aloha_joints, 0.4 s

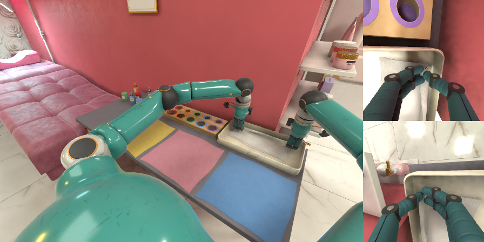R joints 124 59 -72 73 83 -83 -137, 710 -192 31, 31 0 -95, -95 0 -31, 0, tips 0 -9 145, 12 5 146, -12 8 146. L joints 131 36 -79 59 -97 83 53, 710 28 29, 31 0 -95, 95 0 31, 0, tips 0 8 144, 12 -7 146, -12 -4 145. Torso joints 252. Base. Camera 15 -157 503, 65 52 -55, 61 -79 -2
[2.295, 0.630, -1.379, 1.033, -1.685, 1.445, 0.917, 0.00, 0.000, 0.008, 0.144, 0.012, -0.007, 0.146, -0.012, -0.004, 0.145, 2.156, 1.024, -1.264, 1.280, 1.447, -1.453, -2.389, 0.00, 0.000, -0.009, 0.145, 0.012, 0.005, 0.146, -0.012, 0.008, 0.146, 0.252, 0.000, 0.000, 0.000]

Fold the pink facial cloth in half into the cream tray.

[2.304, 0.626, -1.376, 1.024, -1.681, 1.454, 0.912, 0.18, 0.000, 0.020, 0.145, 0.012, -0.019, 0.146, -0.012, -0.019, 0.146, 2.164, 1.024, -1.260, 1.274, 1.450, -1.463, -2.393, 0.17, 0.000, -0.021, 0.145, 0.012, 0.019, 0.146, -0.012, 0.019, 0.147, 0.252, 0.000, 0.000, 0.000]
